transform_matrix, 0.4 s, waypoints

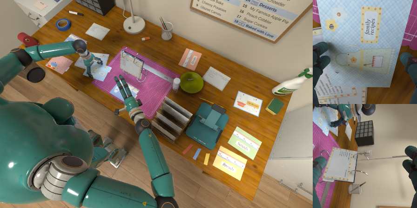R 391 -128 283, 45 88 -15, 17 8 98, 119, tips 0 -69 146, 12 67 147, -12 67 147. L 474 239 27, -1 0 -100, -97 -23 1, 109, tips 0 64 146, 12 -62 147, -12 -62 147. Base. Camera 212 -457 948, 28 20 -94, 54 -84 -1
right matrix: -0.876 0.170 0.451 0.391 0.468 0.078 0.880 -0.128 0.115 0.982 -0.148 0.283; gripper: 0.119; thumb: 0.000 -0.069 0.146; index: 0.012 0.067 0.147; middle: -0.012 0.067 0.147
left matrix: 0.229 -0.973 -0.008 0.474 -0.974 -0.229 -0.003 0.239 0.001 0.009 -1.000 0.027; gripper: 0.109; thumb: 0.000 0.064 0.146; index: 0.012 -0.062 0.147; middle: -0.012 -0.062 0.147
base: 0.000 0.000 0.000

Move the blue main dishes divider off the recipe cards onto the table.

right matrix: -0.876 0.170 0.451 0.391 0.468 0.078 0.880 -0.128 0.114 0.982 -0.148 0.283; index: 0.012 0.068 0.146; middle: -0.012 0.068 0.146
left matrix: 0.228 -0.974 -0.007 0.474 -0.974 -0.228 -0.003 0.240 0.001 0.007 -1.000 0.020; gripper: 0.110; index: 0.012 -0.063 0.147; middle: -0.012 -0.063 0.147
